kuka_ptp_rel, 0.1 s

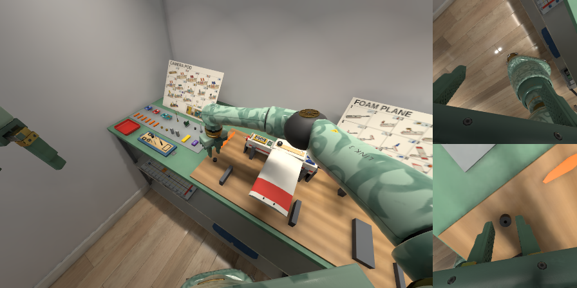R joints 87 7 -100 55 114 -89 50, 576 -59 60, 0 0 -100, 43 -90 0, 32. L joints 138 74 -109 122 154 -126 93, 365 342 330, 0 0 -100, 0 -100 0, 110. Torso joints 328. Base. Head -8 46. Camera 150 -11 565, 69 -10 -72, -14 -99 0

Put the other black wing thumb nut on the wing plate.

R: PTP_REL {A1 -0.49, A2 0.62, A3 0.10, A4 1.08, A5 -0.83, A6 0.35, A7 -2.09}
